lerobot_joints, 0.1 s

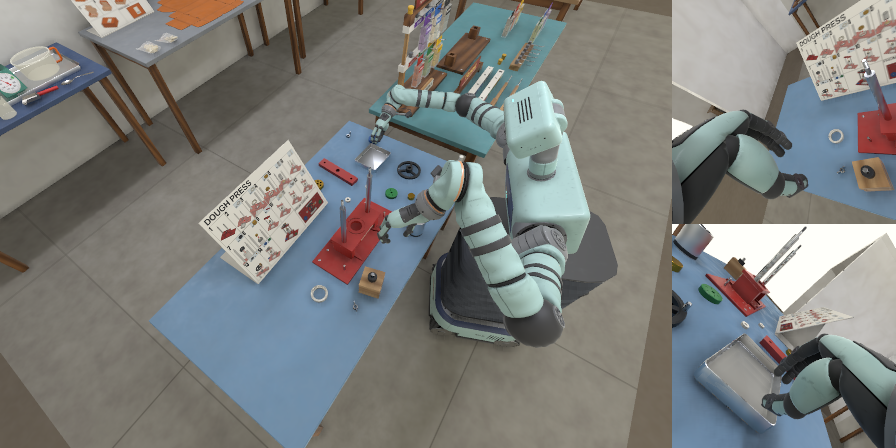R joints 48 71 -19 72 151 -79 -50, 609 -364 62, 18 37 -91, 41 82 41, 24, tips 13 21 105, 18 57 105, 3 58 105. L joints 145 93 -81 109 137 -128 110, 498 309 383, 0 0 -100, -93 -37 0, 33, tips 12 -17 104, 17 -62 105, 4 -62 105. Torso joints 104. Base. Camera 531 710 1019, 15 -53 -83, -98 -20 -5
{"right_j1.pos": 47.6, "right_j2.pos": 71.4, "right_j3.pos": -19.1, "right_j4.pos": 71.7, "right_j5.pos": 151.5, "right_j6.pos": -78.8, "right_j7.pos": -50.2, "right_grip.pos": 30, "right_thumb_x.pos": 12.7, "right_thumb_y.pos": 21.1, "right_thumb_z.pos": 104.7, "right_index_x.pos": 17.7, "right_index_y.pos": 57.4, "right_index_z.pos": 105.4, "right_middle_x.pos": 3.5, "right_middle_y.pos": 57.7, "right_middle_z.pos": 105.4, "left_j1.pos": 144.6, "left_j2.pos": 93.1, "left_j3.pos": -80.8, "left_j4.pos": 108.7, "left_j5.pos": 137.3, "left_j6.pos": -127.6, "left_j7.pos": 110.0, "left_grip.pos": 41, "left_thumb_x.pos": 12.2, "left_thumb_y.pos": -16.6, "left_thumb_z.pos": 104.3, "left_index_x.pos": 17.4, "left_index_y.pos": -62.4, "left_index_z.pos": 105.3, "left_middle_x.pos": 3.5, "left_middle_y.pos": -62.3, "left_middle_z.pos": 105.1, "t1.pos": 104.2, "forward.pos": 0.0, "left.pos": 0.0, "turn_left.pos": 0.0}

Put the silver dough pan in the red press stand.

{"right_j1.pos": 42.6, "right_j2.pos": 69.4, "right_j3.pos": -15.0, "right_j4.pos": 74.2, "right_j5.pos": 148.7, "right_j6.pos": -78.0, "right_j7.pos": -50.9, "right_grip.pos": 16, "right_thumb_x.pos": 12.7, "right_thumb_y.pos": 27.0, "right_thumb_z.pos": 104.7, "right_index_x.pos": 17.7, "right_index_y.pos": 52.5, "right_index_z.pos": 105.4, "right_middle_x.pos": 3.5, "right_middle_y.pos": 52.7, "right_middle_z.pos": 105.4, "left_j1.pos": 144.7, "left_j2.pos": 93.0, "left_j3.pos": -80.8, "left_j4.pos": 108.6, "left_j5.pos": 137.4, "left_j6.pos": -127.7, "left_j7.pos": 110.0, "left_grip.pos": 41, "left_thumb_x.pos": 12.4, "left_thumb_y.pos": -16.5, "left_thumb_z.pos": 104.4, "left_index_x.pos": 17.4, "left_index_y.pos": -62.6, "left_index_z.pos": 105.4, "left_middle_x.pos": 3.6, "left_middle_y.pos": -63.1, "left_middle_z.pos": 104.9, "t1.pos": 103.6, "forward.pos": 0.0, "left.pos": -0.2, "turn_left.pos": 0.0}
